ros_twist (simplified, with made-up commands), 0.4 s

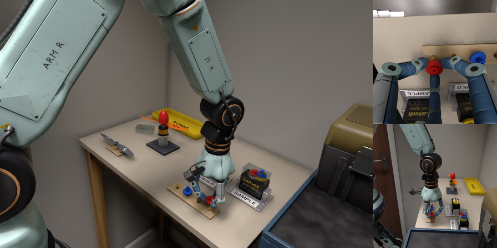R 386 -118 41, 0 -1 -100, 55 84 0, 23, tips 0 -20 146, 16 10 146, -17 10 146. Base. Camera -65 -407 510, 68 59 -44, 67 -74 5

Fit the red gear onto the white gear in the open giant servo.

twist: {linear: {x: 0.129, y: 0.093, z: 0.109}, angular: {x: 0.01, y: -0.01, z: -0.52}}
gripper: {position: 0.009}
thumb: {thumb_x: 0.000, thumb_y: -0.004, thumb_z: 0.000}
index: {index_x: 0.007, index_y: 0.004, index_z: 0.005}
middle: {middle_x: -0.008, middle_y: 0.004, middle_z: 0.002}
cmd_vel: {linear: {x: 0.000, y: 0.000}, angular: {z: 0.000}}
